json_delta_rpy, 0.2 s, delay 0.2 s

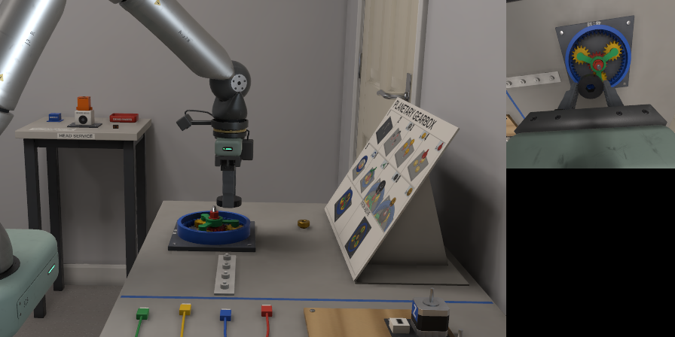R 456 223 89, 0 0 -100, 4 100 0, 47. Base. Camera 479 -973 422, 2 97 -22, 100 -1 2

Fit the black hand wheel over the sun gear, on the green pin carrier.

{"arm": {"position": {"x": -5.3, "y": 4.0, "z": 1.1}, "rotation": {"roll": -0.1, "pitch": -0.2, "yaw": 0.4}, "grip": 0.33}}
